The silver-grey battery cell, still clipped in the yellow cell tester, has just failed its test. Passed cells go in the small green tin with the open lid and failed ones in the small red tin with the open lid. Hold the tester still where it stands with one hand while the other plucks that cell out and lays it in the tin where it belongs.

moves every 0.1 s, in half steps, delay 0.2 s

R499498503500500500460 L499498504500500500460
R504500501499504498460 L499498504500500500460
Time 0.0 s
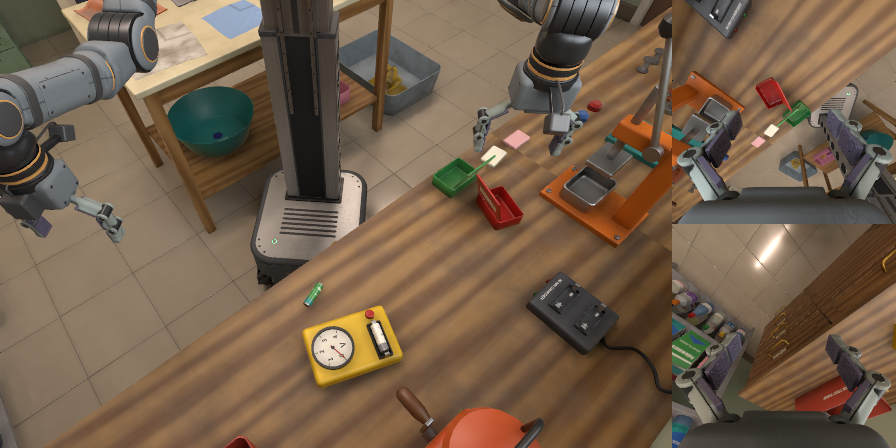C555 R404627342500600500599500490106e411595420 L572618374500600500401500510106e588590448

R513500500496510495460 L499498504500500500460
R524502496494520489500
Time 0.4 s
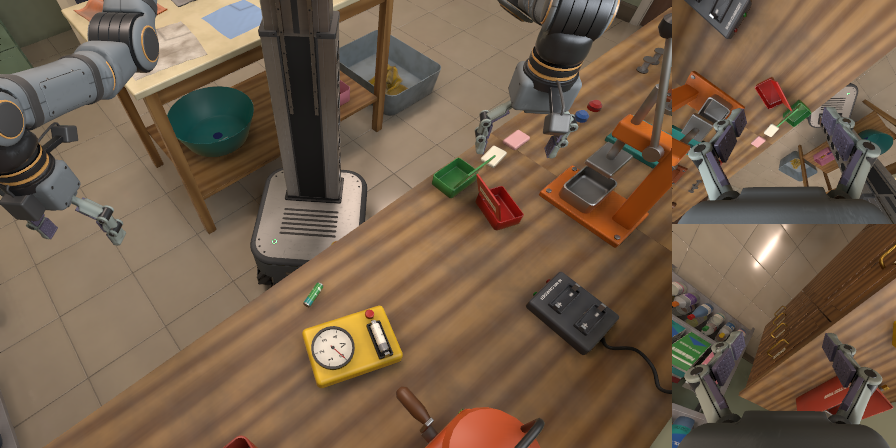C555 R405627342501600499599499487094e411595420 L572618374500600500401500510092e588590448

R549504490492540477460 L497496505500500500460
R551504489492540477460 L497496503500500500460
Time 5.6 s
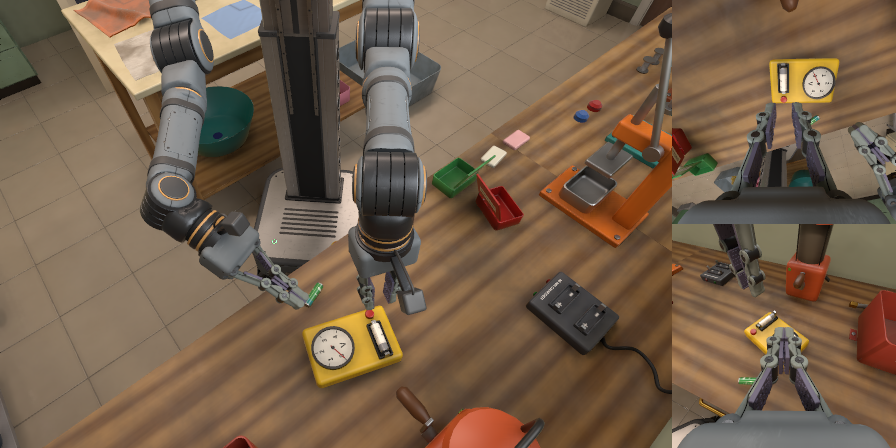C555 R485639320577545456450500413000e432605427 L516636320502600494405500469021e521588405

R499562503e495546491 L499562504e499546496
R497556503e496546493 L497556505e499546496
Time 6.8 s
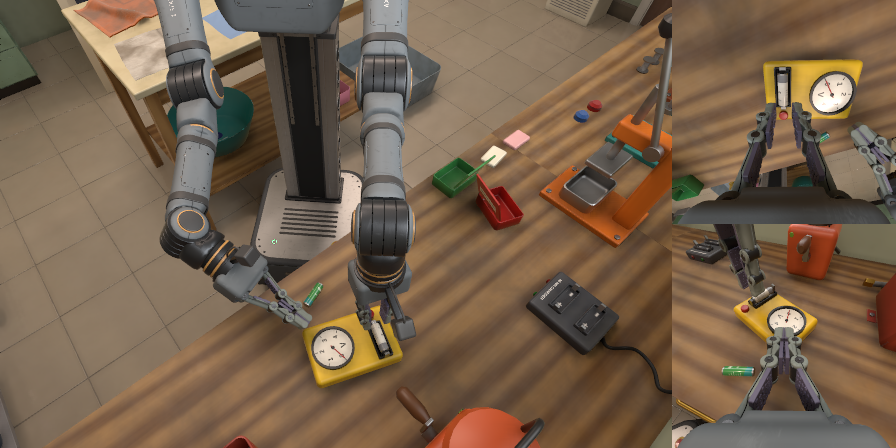C555 R485658321577545456450500413000e432624427 L516655320502600494405500469021e521607405

R501500502
R504514501
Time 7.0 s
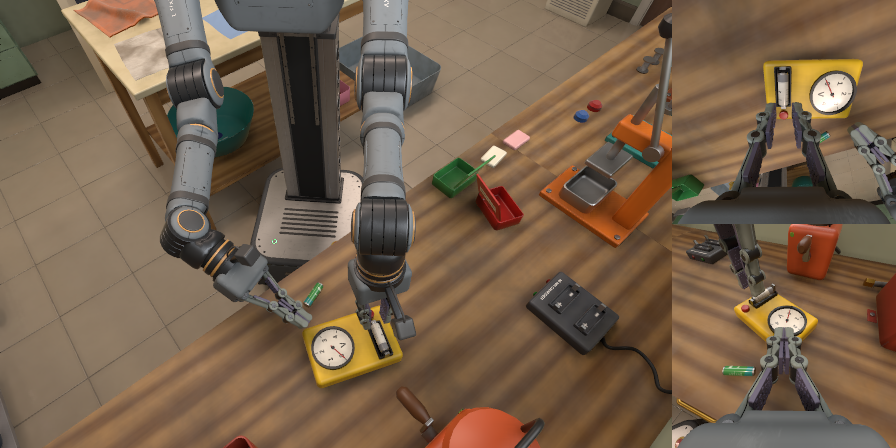C555 R485658321577545456450500413000e432624427 L516655320502600494405500469021e521607405

R508528497
R506534498
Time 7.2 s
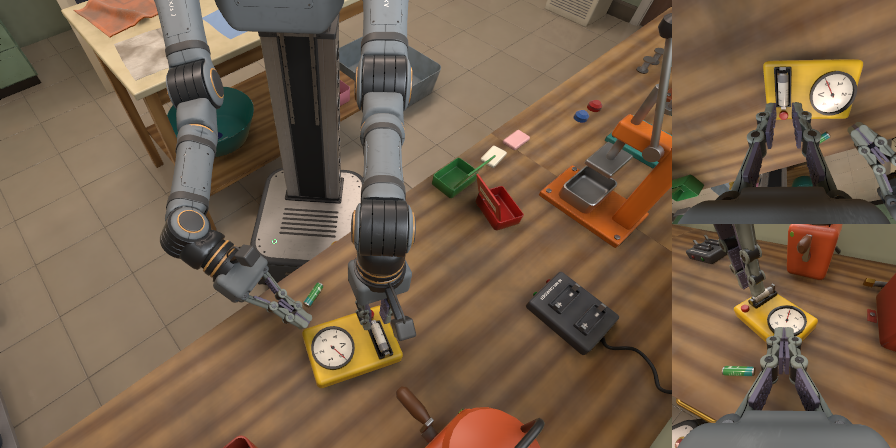C555 R485659321577545456450500413000e432624427 L516655320502600494405500469021e521607405

R502532499
R501524502500500500500
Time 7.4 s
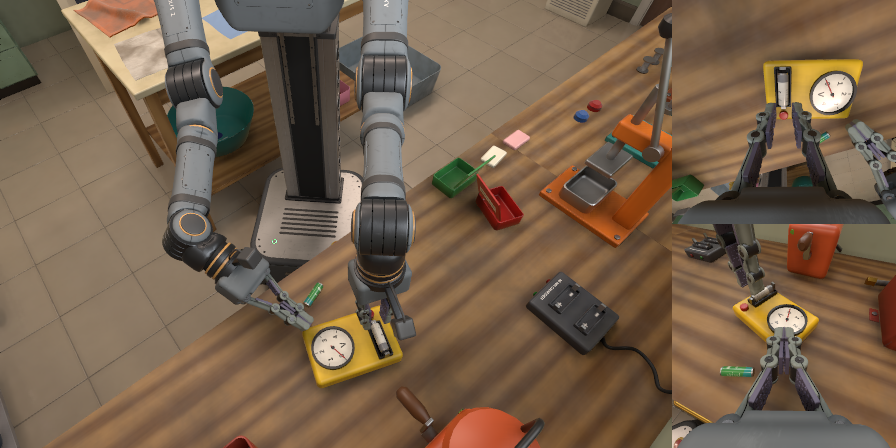C555 R485660320577545456450500413000e432623426 L516655320502600494405500469021e521607405

R499516504
R498514507
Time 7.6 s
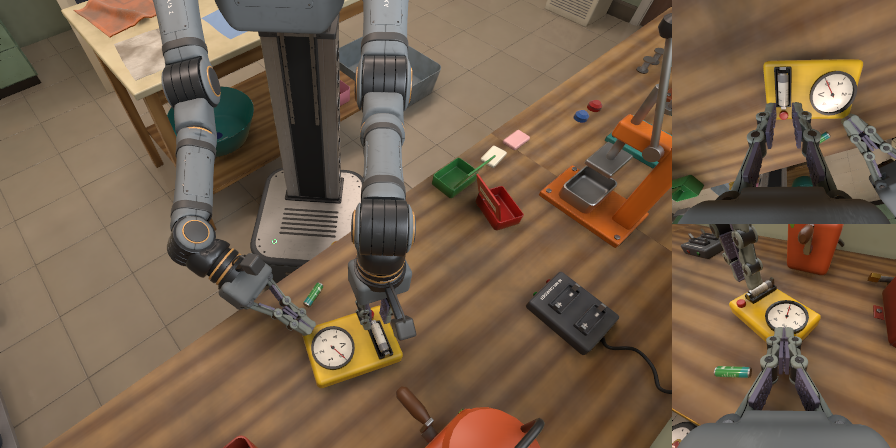C555 R486664319578545456450500413000e431621424 L516655320502600494405500469021e521607405

R498512507
L500500500
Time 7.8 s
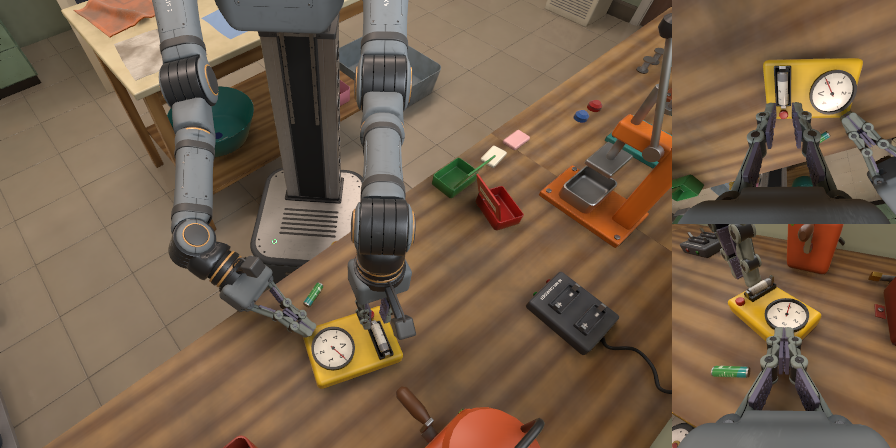C555 R486664319578544456451500413000e431619423 L516655320502600494405500469021e521607405

R498512507503500503500
hold
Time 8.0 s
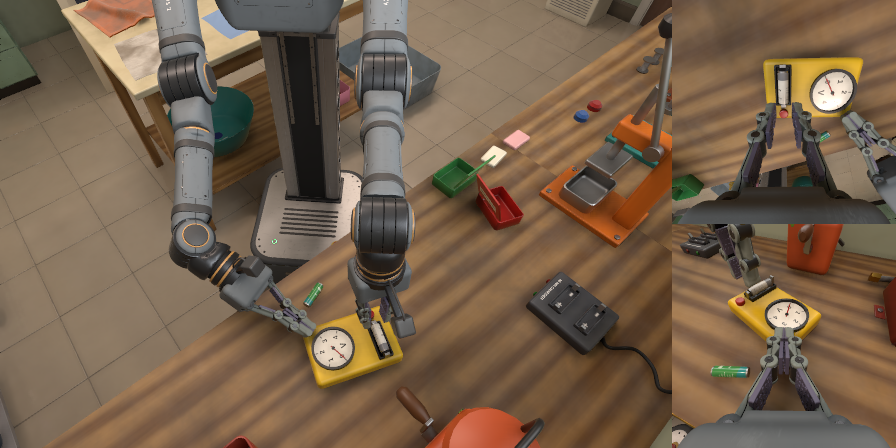C555 R486664319578544455451499413000e431619423 L516655321502600494405500469021e521607405

hold
hold
L500502500
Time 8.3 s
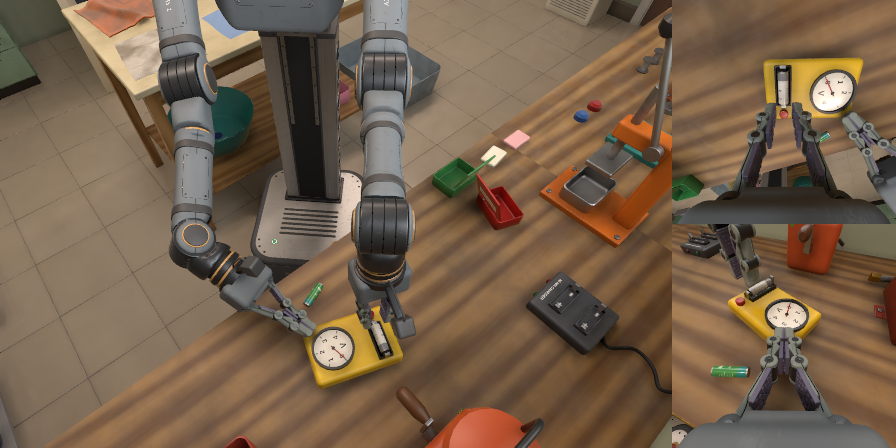C555 R486664319578544455451500413000e431619423 L516655320502600494405500469021e521607405

L501506497
R500510506 L501508496500502500500
L501510496
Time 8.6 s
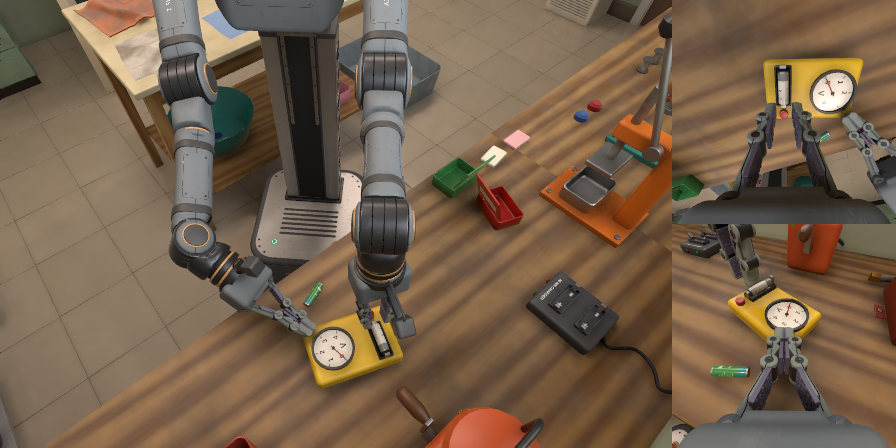C555 R486664319578544455451500413000e431619423 L516655320502600494405500469021e521607405

R500508506 L501510496
L501512497
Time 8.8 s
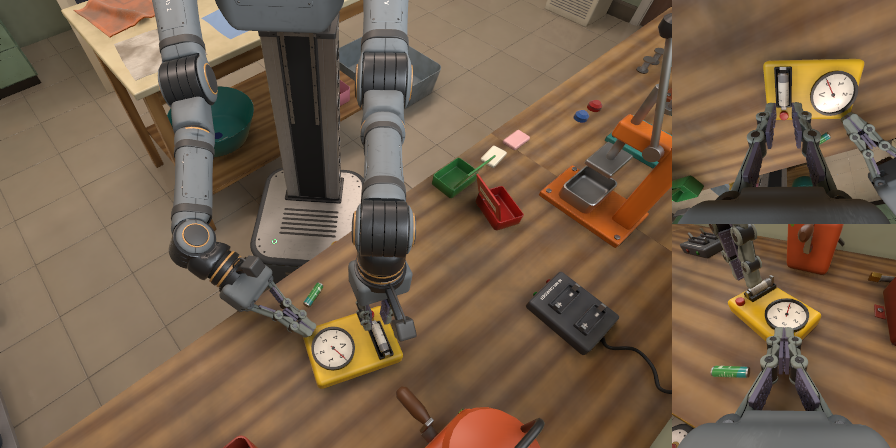C555 R486664319578544455451500413000e431619423 L516656320502600494405500469021e521606404

L501514497
R498508507 L500514500
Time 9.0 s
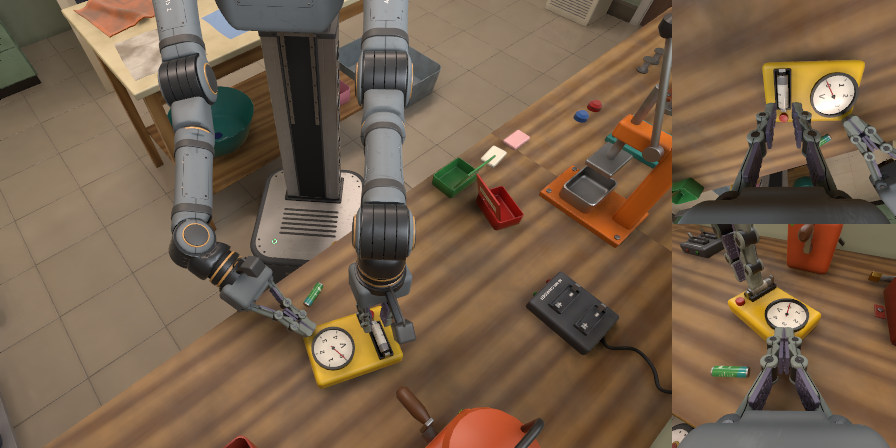C555 R486664319578544456451500413000e431619423 L516657319502600494405500469021e521605404

L499514503
L499512503
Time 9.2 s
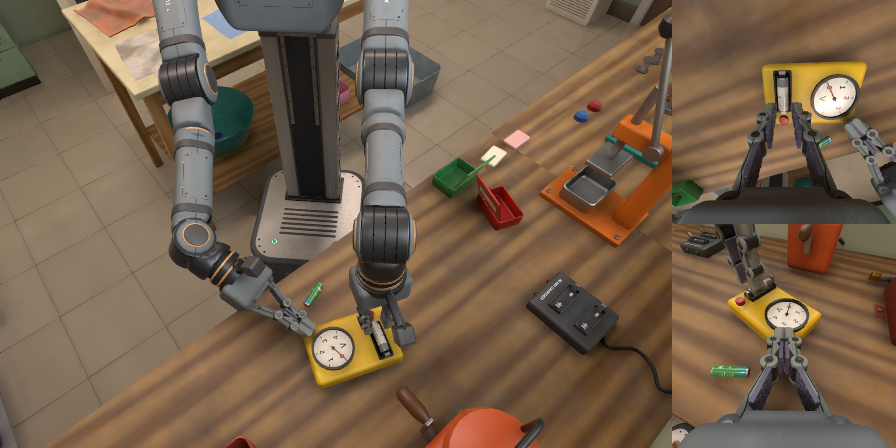C555 R486664319578545456451500413000e431619423 L516658319502600494405500469021e521605404

L499510503
L499510503
